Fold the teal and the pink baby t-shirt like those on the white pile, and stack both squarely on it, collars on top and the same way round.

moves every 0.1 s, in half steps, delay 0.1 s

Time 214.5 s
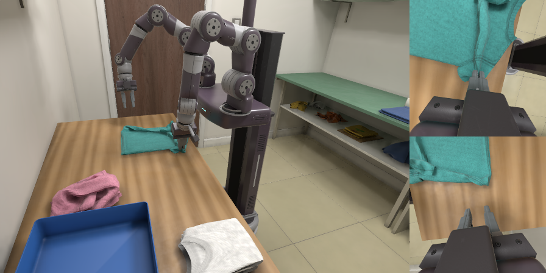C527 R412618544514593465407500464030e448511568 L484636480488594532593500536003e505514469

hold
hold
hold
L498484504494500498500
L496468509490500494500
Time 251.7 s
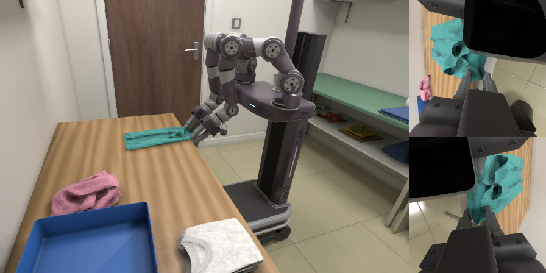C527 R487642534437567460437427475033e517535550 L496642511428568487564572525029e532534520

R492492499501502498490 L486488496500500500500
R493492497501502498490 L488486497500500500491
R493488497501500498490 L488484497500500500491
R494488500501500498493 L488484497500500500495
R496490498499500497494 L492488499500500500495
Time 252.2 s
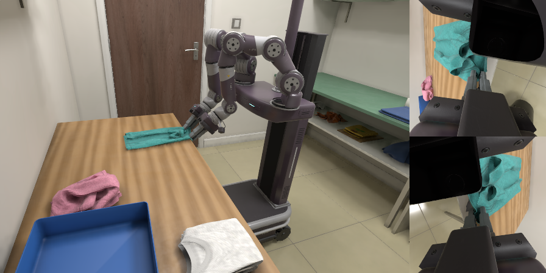C527 R484639533438568461436427475013e517531551 L494640510429569487565572525010e533531519

R500496500
R500498500500500500500 L496496498
hold
R502500501500500500490
R502500501
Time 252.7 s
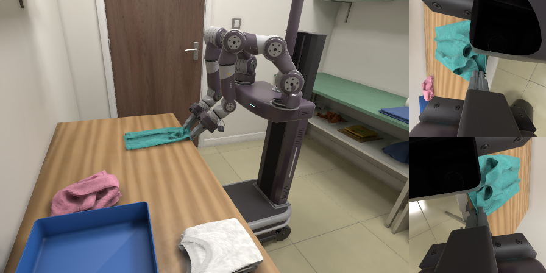C527 R484638533438568461435428475006e517530552 L493638510429569487565571525003e534529518

hold
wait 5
L506508502498500504515
L513516505498500504532
L515518506
L515516506498500504520
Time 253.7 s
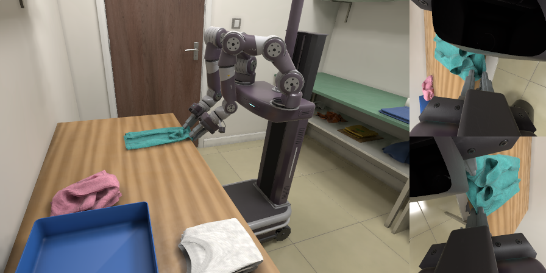C527 R484638533438568461435428475005e517530552 L495640510428568487564572525032e533532519

L513514505
L511512505501500503518
L507508503501500503500
L506506502498500504506
L502502501496500509500
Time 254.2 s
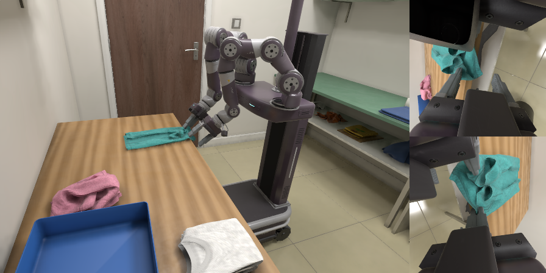C527 R484638533438568461435428475005e517530552 L497644512427567487563574525070e532537521

L498500499493500517506
L496498498492500520500
L497498497493500521506
L493498495493500521500
L493500495492500518500
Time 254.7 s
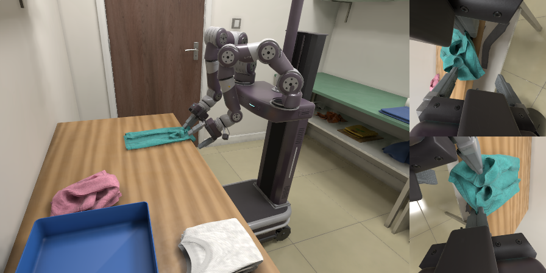C527 R484638533438568461435428475005e517530552 L496644511418555483551583520088e531546524

L491498496495500513500
L489496495497500507500
L487494495
L487494495499500502500
L485492494498500504500
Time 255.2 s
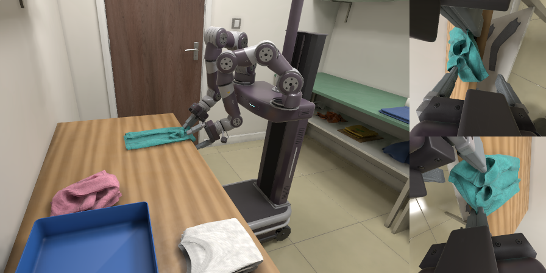C527 R484638533438568461435428475005e517530552 L494644510413545481543589516088e530551524

L483492493
L489494495
hold
hold
hold
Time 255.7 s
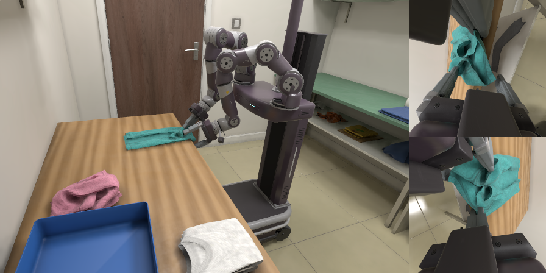C527 R484638533438568461435428475005e517530552 L490643508412544481541590515088e529550522

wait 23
L502492501501500503490
L504488502501500503481
L504488502500500500500
L503488503498500499490
L504488502
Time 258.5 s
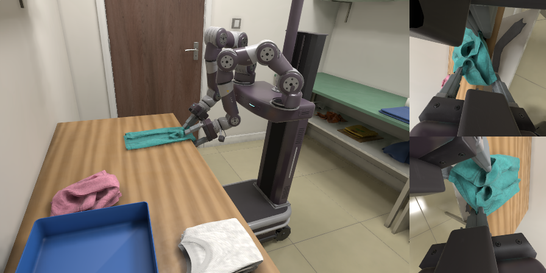C527 R484638533438568461435428475005e517530552 L490641508412543481541590516060e530549522

L504490502500500500490
L504490502
L504490502500500500491
L504492502
L504492502501500498490
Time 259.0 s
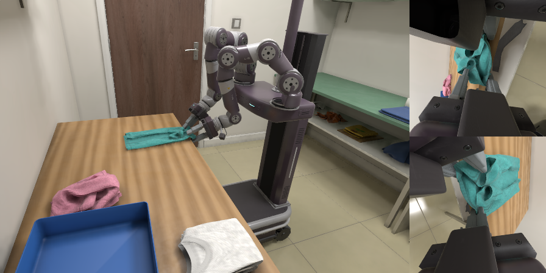C527 R484638533438568461435428475005e517530552 L491638509412543481541590515040e531546522

L504492502502500496500
L506492502502500496490
hold
L506496502501500498490
L507500503502500494490
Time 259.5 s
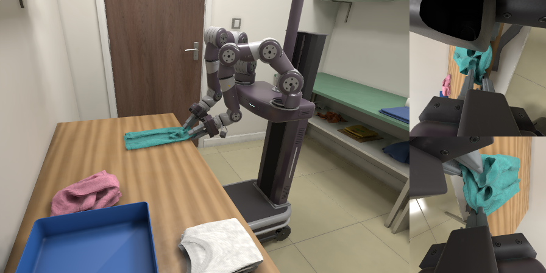C527 R484638533438568461435428475005e517530552 L492637509413546481543589516011e531543522

L509504504503500493495
L508504501502500496495
L506502500501500498500
hold
hold
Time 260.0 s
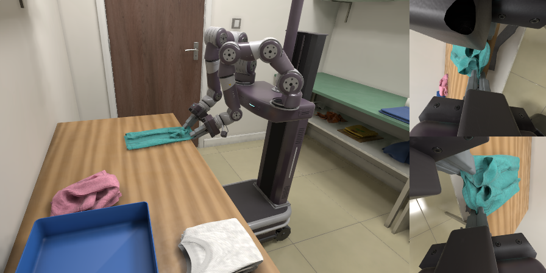C527 R484638533438568461435428475005e517530552 L493638509415549482547587518007e532542523

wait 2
R500484500500498500500 L498484499502502494500
R498468499 L494468498505502487500
R494462498498498499500 L493462497508502486500
R493464497496498498500 L493464495508502486500
R489464495 L490464494508504486500
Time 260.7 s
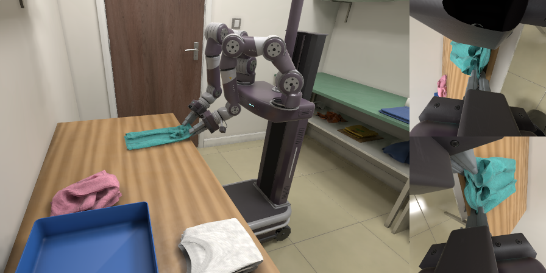C527 R483633533439568460435428475004e518524555 L492633509418556485553582521007e534532519

R490464494498498499500 L488464493508504486500
R488466493498496499500 L488466493506502485500
R487468495 L488468493506502485500
R485468494503500493500 L484468491505500483500
R484468491507502483500 L483468489505498478500
